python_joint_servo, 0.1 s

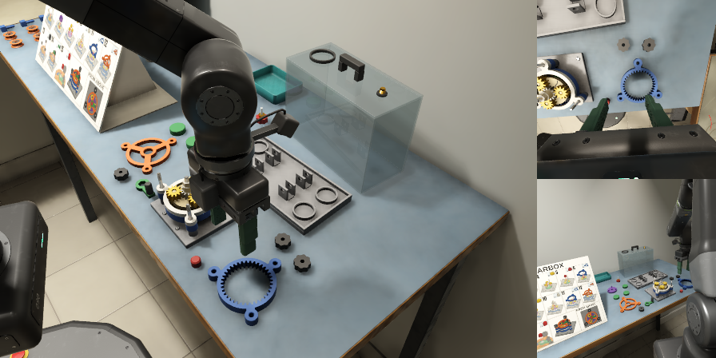R joints 11 31 96 0 53 -31, 477 -145 102, 0 0 -100, 36 -93 0, 60. Torso joints 458. Base. Camera 407 -542 567, 22 70 -68, 95 -31 -1
arm.servo_j([0.185, 0.539, 1.679, -0.002, 0.922, -0.549])
arm.gripper.move(0.060)
torso.move(0.458)
base.move(0.000, 0.000, 0.000)

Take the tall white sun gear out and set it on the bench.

arm.servo_j([0.057, 0.462, 1.752, 0.001, 0.929, -0.421])
arm.gripper.move(0.028)
